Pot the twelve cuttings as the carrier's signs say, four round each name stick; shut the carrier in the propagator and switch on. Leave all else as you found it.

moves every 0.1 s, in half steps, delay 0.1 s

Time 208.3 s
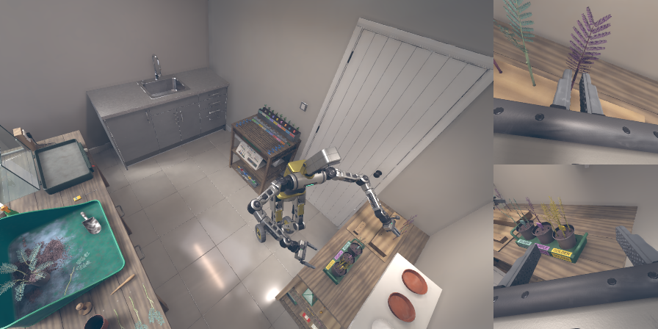C547 R645823364591526468467500406110e545792431 L834849424572542444439500421013e774807522

hold
hold
hold
L500500500500498500493
hold
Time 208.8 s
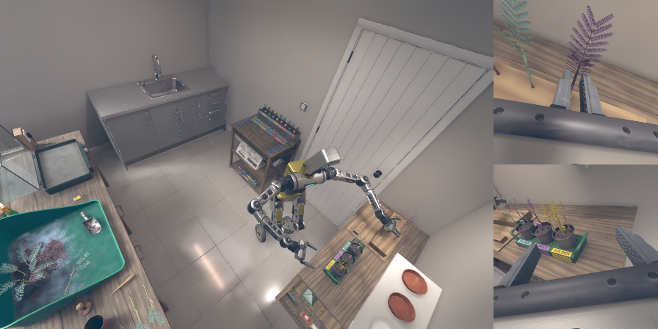C547 R645823364591526468467500406110e545792431 L835849423572542445439500421013e774808520

hold
hold
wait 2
L500492500
L500480500
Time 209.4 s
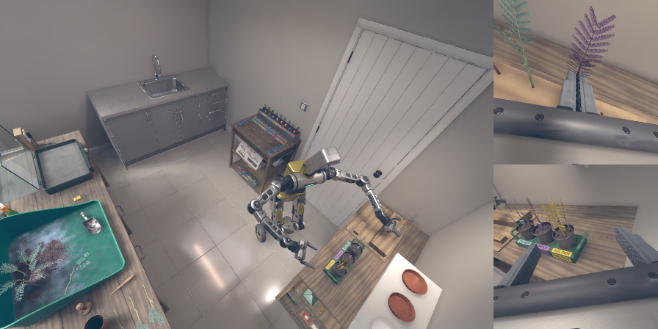C547 R645823364591526468467500406110e545792431 L835849423572542445439500421003e774808520

L500460500
L500444500
L498428501
L494414500
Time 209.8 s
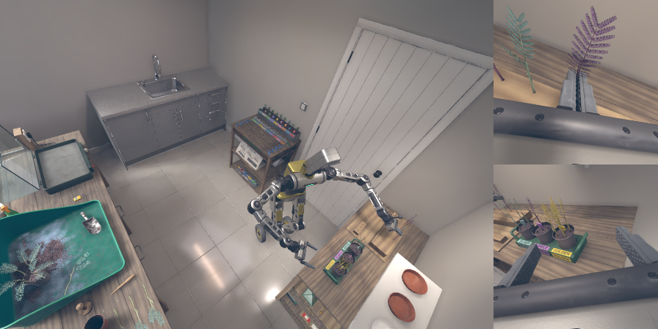C547 R645823364591526468467500406110e545792431 L835841423572542445439500421003e774805521

L478412498500502500500
L455418494500504500500
L429438494500504500500
L408460491500506500500
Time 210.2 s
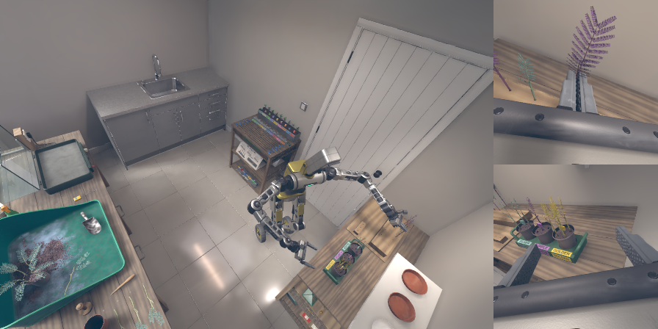C547 R645823364591526468467500406110e545792431 L830824423571542444438500421003e775801524

L395482490500506500500
L390494488500506500500
L387502486500508500500
L387502486501508502500e501496480
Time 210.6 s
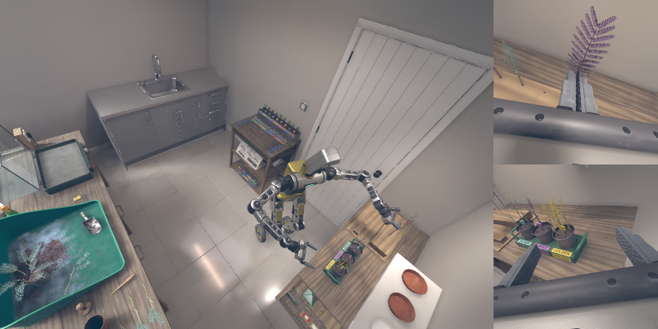C547 R645823364591526468467500406110e545792431 L808818421569542441435500424003e775800526

L388502488501508502500
L387500486500508500500
L388502488500506500500
L387500486501506502500
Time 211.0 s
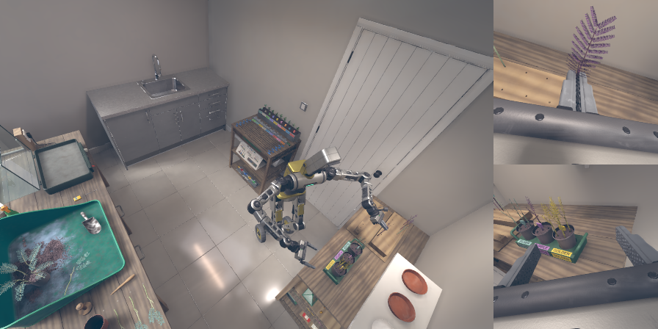C547 R645823364591526468467500406110e545792431 L784818419565542437430500428003e775800520

L387500486501508502500
L388500488500508500500
L388502484500508500500e482498421
L389502475500510500500e474498413
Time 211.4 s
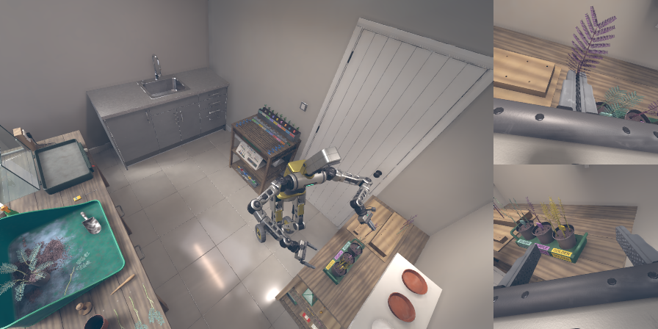C547 R645823364591526468467500406110e545792431 L760818417561543434427500432003e773802507

L391500463500514500500
L397500451503518501500
L403500439501522502500
L406500430500524500500
